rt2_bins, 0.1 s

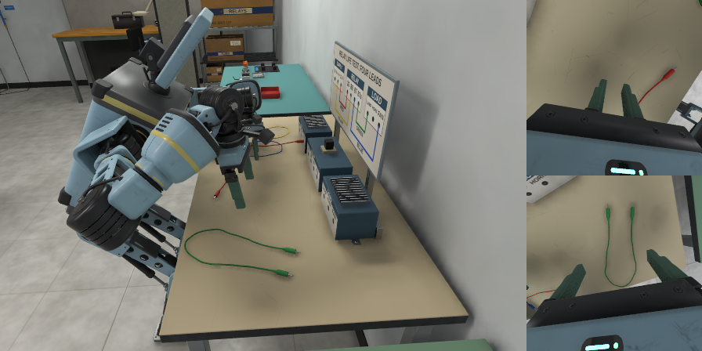R 411 -421 1054, 17 -3 -99, -18 -98 0, 110. L 426 -62 940, 9 -33 -94, -96 -27 0, 28. Base. Camera 436 -1037 1467, 3 85 -53, 100 -5 -3

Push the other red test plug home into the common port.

0 128 128 128 128 128 128 0 110 115 127 128 128 101 191 128 128 128
